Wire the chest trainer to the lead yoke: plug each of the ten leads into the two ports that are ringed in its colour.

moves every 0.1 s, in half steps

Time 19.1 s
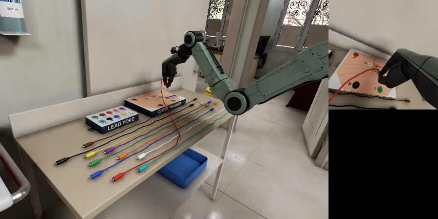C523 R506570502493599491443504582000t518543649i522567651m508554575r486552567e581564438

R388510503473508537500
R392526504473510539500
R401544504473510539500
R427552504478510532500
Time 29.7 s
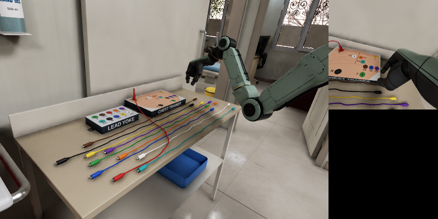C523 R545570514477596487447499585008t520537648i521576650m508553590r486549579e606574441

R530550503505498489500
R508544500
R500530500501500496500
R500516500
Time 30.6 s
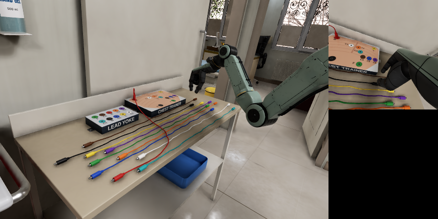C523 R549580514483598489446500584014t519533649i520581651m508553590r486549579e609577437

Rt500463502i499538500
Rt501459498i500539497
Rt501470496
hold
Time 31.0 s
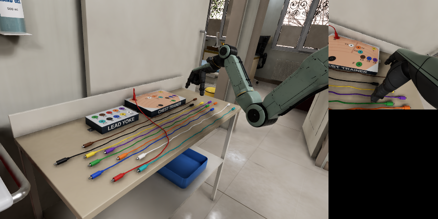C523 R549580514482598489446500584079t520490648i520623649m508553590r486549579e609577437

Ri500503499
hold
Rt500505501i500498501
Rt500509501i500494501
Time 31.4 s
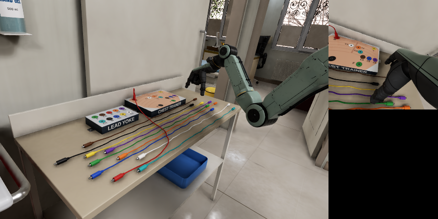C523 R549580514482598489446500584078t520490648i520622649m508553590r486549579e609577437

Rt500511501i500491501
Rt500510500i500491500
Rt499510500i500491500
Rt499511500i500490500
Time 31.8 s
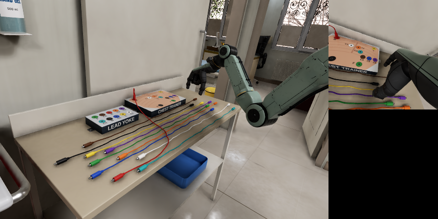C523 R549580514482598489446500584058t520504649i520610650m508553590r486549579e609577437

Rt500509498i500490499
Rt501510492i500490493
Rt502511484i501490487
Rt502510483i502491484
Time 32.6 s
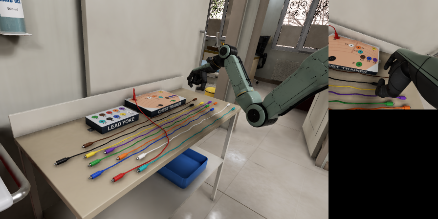C523 R549580514482598489446500584019t522529629i523582631m508553590r486549579e609577437

Ri500495500
Rt500505500i500496500
Rt500496499i500498499
Rt501498499i501495499m500500497r500500498
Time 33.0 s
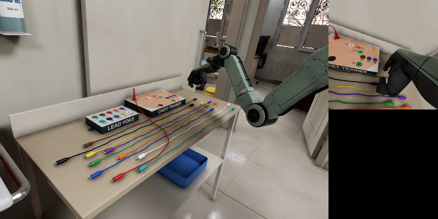C523 R549580514482598489446500584014t522532628i523577630m508553590r486549579e609577437

Rt500499500i500499500m499500500r500500501
Rt500503500m500500501r500500501
Rt500504500
Rt500501500i500499500m500499500
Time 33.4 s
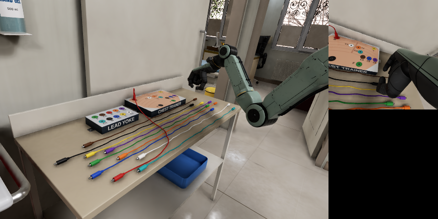C523 R549580514482598489446500584011t522534628i523576630m508553590r486549580e609577437

R500504500i500500501
R500534500t500501500i500499500
R498568502t500502500i500501500
R498586500m500501500
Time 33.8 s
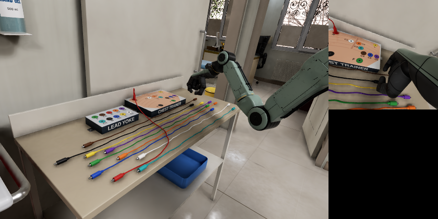C523 R548590514483598489446500584009t522536629i524576631m508552589r486549580e610579434

R500584500
R502554500
R500518500
R500500500
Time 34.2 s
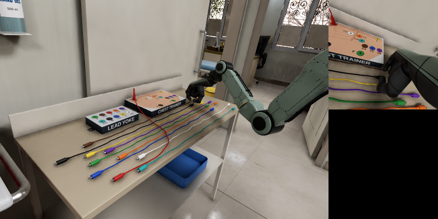C523 R548599515482598489446500584010t522536628i524577631m508553589r486549580e613582429

hold
R500502500
R500514500
R500526500
R500528500
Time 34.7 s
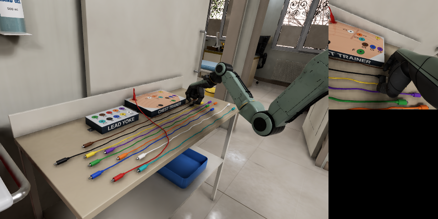C523 R549601515483598489446500584010t522536628i524577631m508553589r486549580e613583428

R500526500
R500518500
R500512500
hold
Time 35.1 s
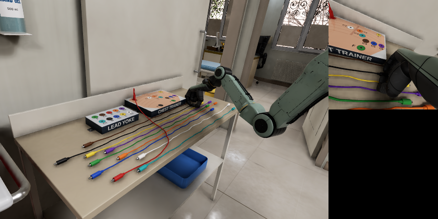C523 R548607515482598489446500584009t523536628i524577631m508553589r486549580e614583426

hold
hold
Rt499502501i500497500
Rt500503501i501495500
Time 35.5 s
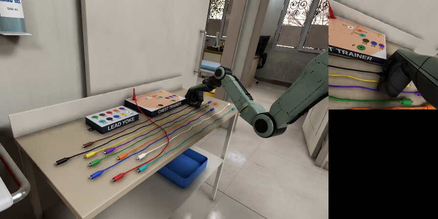C523 R549607514482598489446500584008t522537629i524575631m508553589r486549580e614583426

Ri501495500
Rt500503500i501495500
Ri500495500
Ri500495500
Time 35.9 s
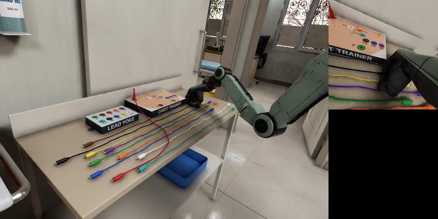C523 R549607514483598489446500584002t523540629i524569631m508553589r486549580e614583426

Rt499500500i500499500
Rt500502499i501497499r500500499
Rt500505498i501495497m500500496r500500496
hold
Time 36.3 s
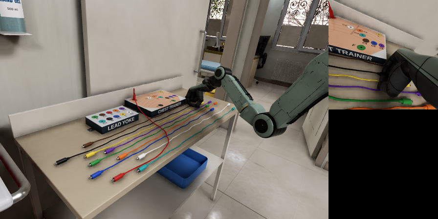C523 R549607514483598489446500584001t523540629i525567631m508553587r486549577e614583426

Rt500505498i500495498m500500496r500500496
Rm500500496r500500497
Rm500500496r500500497
Rt500505498m500500496r500501497
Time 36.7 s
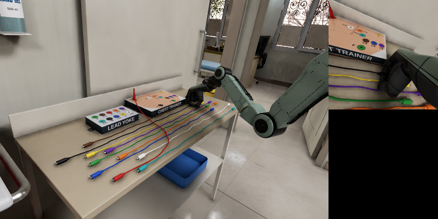C523 R549607514483598489446500584001t523540629i525567631m508553582r486549573e614583426

Ri501495498m500500496r500501497
hold
Rm500500497r500501497
hold
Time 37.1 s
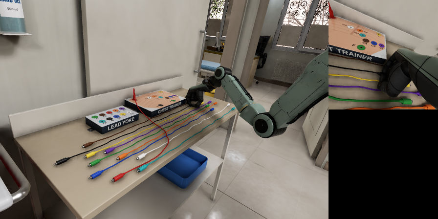C523 R549607514482598489446500584000t523540629i525567631m508553578r486550570e614583426

Rm500501498r500501497
R500498500
R500492500
R500480498
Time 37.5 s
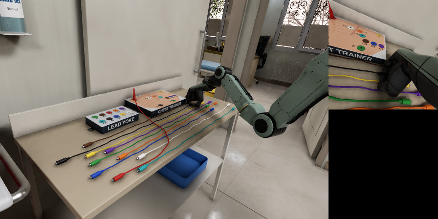C523 R549605514483598489446500584001t522540629i525567631m508554576r486551567e614583426

R501468494500504500500
R504458481500510502500
R508452457500518502500
R509460426500526500500
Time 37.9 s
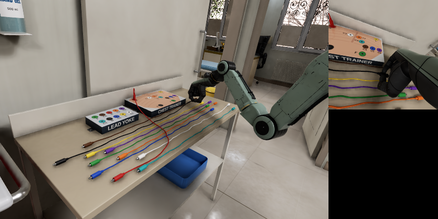C523 R550596508480598491456499590001t522540629i525567631m508554576r486551567e614584424

R509480397500536498500
R513502382498542500500
R518522379498542500500
R528538398498538500500
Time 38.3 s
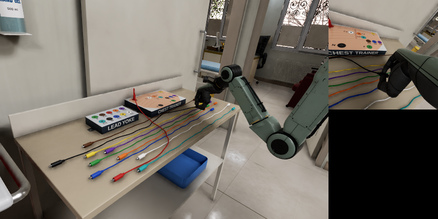C523 R553597483479598498485499599001t522540629i525567631m508554576r486551567e620590404

R542544440498528500500
R549542476498518498500
R540532495498510498500
R528522502498506500500
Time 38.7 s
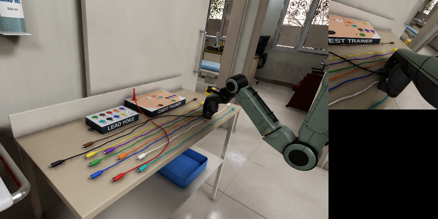C523 R562605478479598500498499600001t522540629i525567631m508554576r486551567e629592392

R518512504
R512508503
hold
hold
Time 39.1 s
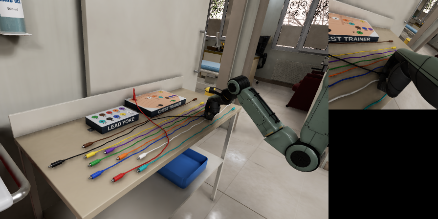C523 R564606478479598500499500600001t523540628i525567631m508554576r486551567e631592391

hold
Ri501496498r500501501
Rt499501499i500502499m500499505r500499505
Rt499496500i499509499m500500507r500498510
Rt499494501i498511499m500498510r500499508
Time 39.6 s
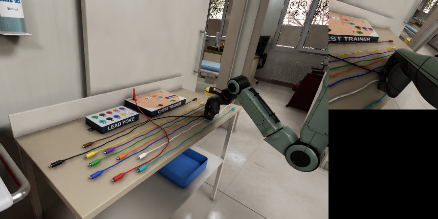C523 R564606478479598500499500600001t523540628i525569631m508553579r486550571e631592391

Rt499493501m500499509r500499506
Rr500499504
Rt499495502
Rt499496502
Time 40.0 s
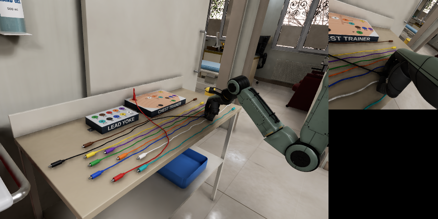C523 R564606478479598500499500600011t522536628i523579630m508552589r486548580e631592391

Rt499496502
R500500498t499496502
R500494498
R500484500
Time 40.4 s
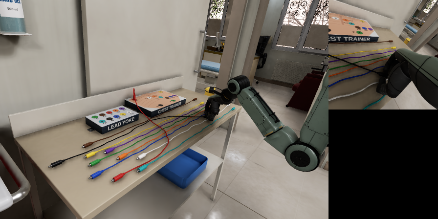C523 R564606478479598500499500600013t522534629i523579630m508552590r486548580e630592391

R498468500t500499500
R500450500t501502499
R500440500t501503499
R500438500
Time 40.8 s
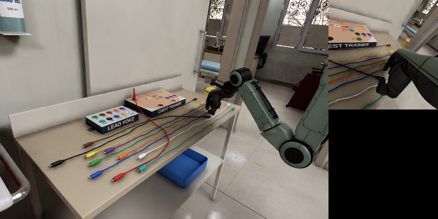C523 R564596478479598500499500600013t522533629i523579630m508552590r486548580e627592395

R500450500
R500474500
hold
hold
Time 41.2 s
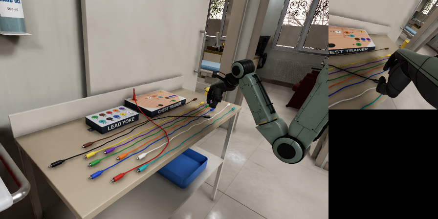C523 R564589478479598500499500600012t522534629i523579630m508552590r486548580e623591399

hold
Rt500500501i500501502
Rt500494508i498509511
Rt500477518i496526519
Rt499463518i497534516
Rt499466510i499529506
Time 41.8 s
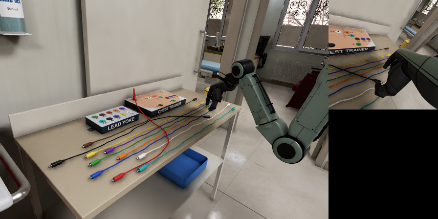C523 R564589478479598500499500600048t522512647i519606650m508552590r486548580e623591399

Rt498477501i501519499
Rt498488498
hold
hold
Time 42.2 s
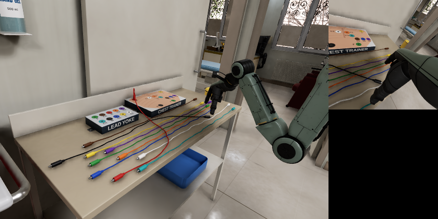C523 R564589478479598500499500600082t520487648i520625649m508552590r486548580e623591399

hold
hold
R502488500502500500500t500503501i499492502
R504472501t500506501i500489501
R504454499503496497500t500509501i500487501
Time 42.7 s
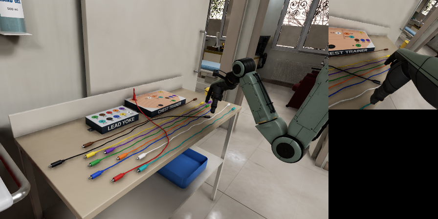C523 R565586478479598501499499600076t520490648i520617650m508552590r486548580e622591401

R498444498509490490500t500510501i500490500
R481450496516480475500t500510500i500490500
R463466492519476461500t500511500i500490500
R455488490521480452500t500510500i500490500
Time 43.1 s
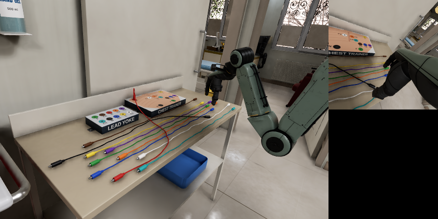C523 R563577478492599508487491599058t520502649i520605650m508552590r486548580e613589407

R455506490520488447500t500510500i500490500
R457516490516496446500t500510500i500489500
R461522493514504446500t500509500i500489500
R468528495513508445500t500509500i500489500
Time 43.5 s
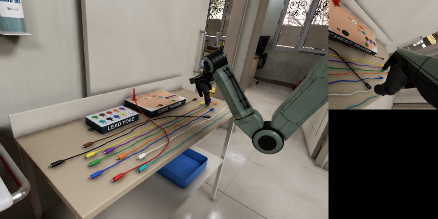C523 R555578476531593522475486596038t520514649i520591650m508552590r486548580e602586405

R475534494510510447500t500510500i501489500
R484548496507512450500t500510500
R496560501507512452500t500511500i501494500
R505558503506510464500t500511500i500496500
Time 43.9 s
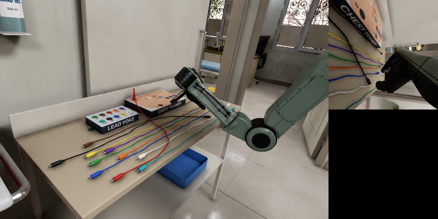C523 R552588476570567523479489597018t520528649i521578650m508552590r486548580e594584404

R509550504503506478500t500501499
R511536505501504488500t500504498i500493498m500500498r500500498
R512526503502504492500t500502500i500499500m500501500r501500500
R506516501m500500501
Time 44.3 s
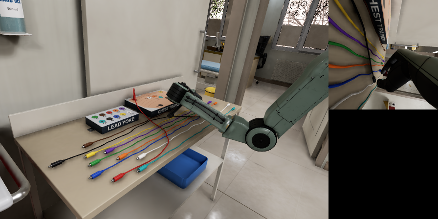C523 R555596476579557521482489598010t520534648i521573649m508552589r487548579e594584404

Rt500503501m500500501r500500501
Rt500503499i500498499
Rt500502500i500501500
R502500500i500501500
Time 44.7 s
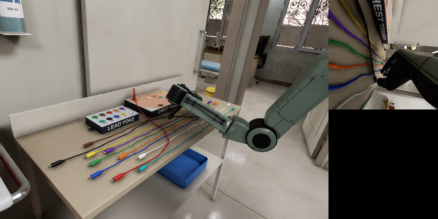C523 R555597476579557521482489598007t520537649i521574650m508552590r487548580e595584404

R510508502
R522520503
R528524504
R526520504498500500500
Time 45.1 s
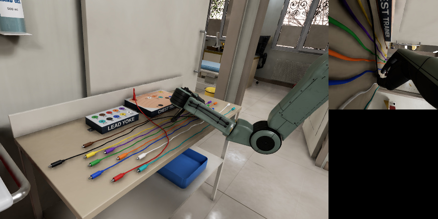C523 R560601477579557521482490598008t520537649i521575650m508552590r487548580e599585403

R518516504
R510510502
R506508501t501500500
hold
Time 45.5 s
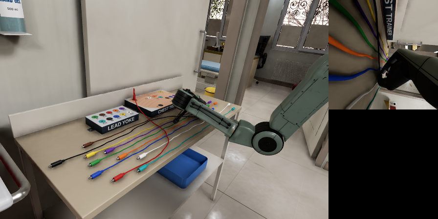C523 R561602477579557520482490598007t517538648i521575650m508552590r487548580e601586403

Rt503499500
hold
Rt504500500
Rt503504500i500496500
hold
Ri500496500
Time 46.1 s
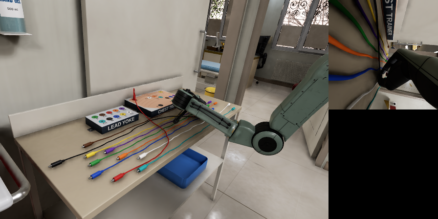C523 R561602477580557520482490598005t517539648i521572650m508552590r487548580e601586403

Rt503505500i501496500
Ri501496500
Rt503505500i501495500
Rt503506500i499500500
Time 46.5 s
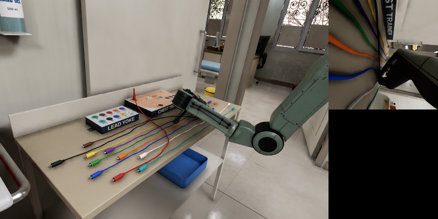C523 R561602477580557520482490598001t517540649i522569651m508552590r487548580e601586403

Rt503506499i500496499r500500499
Rt503511497i501491497m500500497r500500497
Rt504514496i502486496m500499496r500500496
Rm500500496r500500496
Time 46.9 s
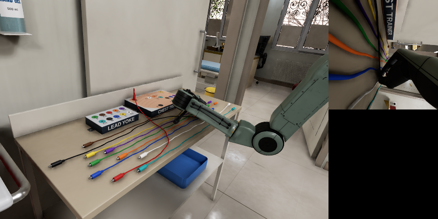C523 R561602477580557520482490598000t516543649i522568650m508552587r487548577e601586403

Rm500500496r500500497
Rm500500496r500500497
Rt504514496m500500496r500500497
Rm500500496r500501497
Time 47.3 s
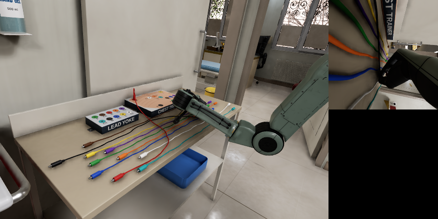C523 R561602477579557520482490598000t516543649i522567651m508552582r487548573e601586403

Rm500500496r500501497
hold
Ri502487495m500501497r500501497
Rt504515496i502486495
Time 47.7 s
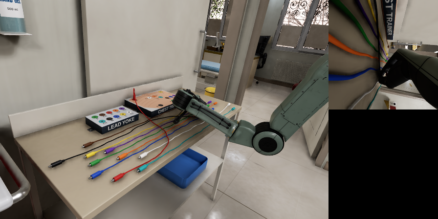C523 R561602477579557520482490598000t516543649i522567651m508552578r487550570e601586403

R500496500t505518494i503483493m500501498r500501498
R500486500500498500500t505519494m500501499r500502499
R498470502499498504500i503483494
R492454500498496508500
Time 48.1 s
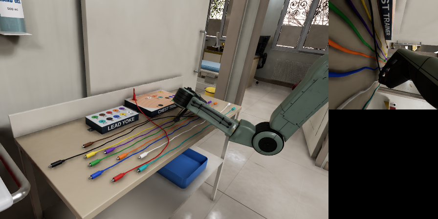C523 R561599478579558521481490598000t517543649i522567650m508554576r487552567e601586403

R476434505493488521500
R459420509488480534500
R450422513484476543500
R445436516479474548500
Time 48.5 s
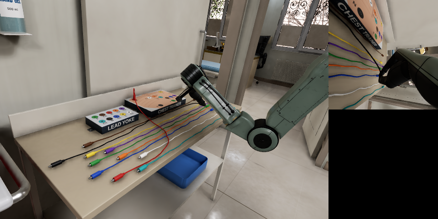C523 R552584480559577525470492595000t517543649i522567651m508554576r487552567e597584406

R445448518477474548500
R445456518477474548500
R447464519475474546500
R448472519472476543500
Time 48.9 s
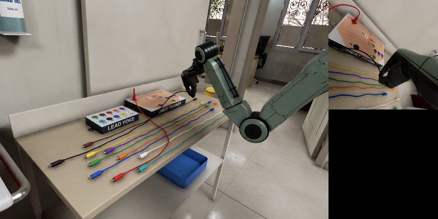C523 R538575483523596517453495588000t517543649i522567651m508554576r487552567e593581415

R450480521470478540500
R450484521471478538500
R450490521469478538500
R450498521467478538500
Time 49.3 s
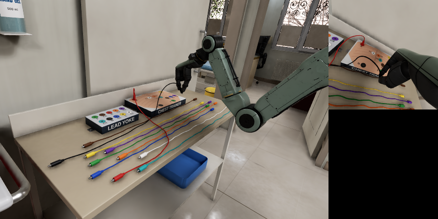C523 R525571487494600497439499579000t517543649i522567651m508554576r487552567e594577427

R450506523465480537500
R448522523463480535500
R448542523461480534500
R459552519467484527500
